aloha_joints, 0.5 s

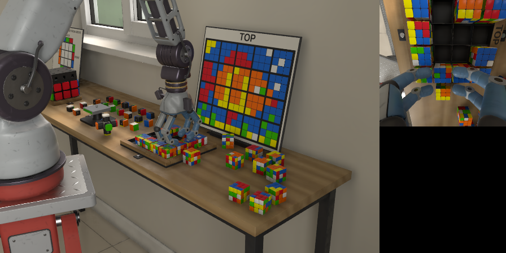R joints 60 37 121 -1 22 8, 516 -404 829, 0 -1 -100, 40 -92 0, 35, tips 18 -26 130, 18 25 130, -18 25 130, -18 -25 130. Torso joints 415. Base. Camera -568 -62 1286, 89 -31 -34, -34 -94 -2
[1.040, 0.640, 2.106, -0.010, 0.392, 0.133, 0.27, 0.018, -0.026, 0.130, 0.018, 0.025, 0.130, -0.018, 0.025, 0.130, -0.018, -0.025, 0.130, 0.415, 0.000, 0.000, 0.000]

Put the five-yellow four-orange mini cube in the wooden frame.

[1.149, 0.625, 2.120, -0.006, 0.391, 0.044, 0.28, 0.018, -0.025, 0.130, 0.018, 0.025, 0.130, -0.018, 0.025, 0.130, -0.018, -0.025, 0.130, 0.415, 0.000, 0.000, 0.000]
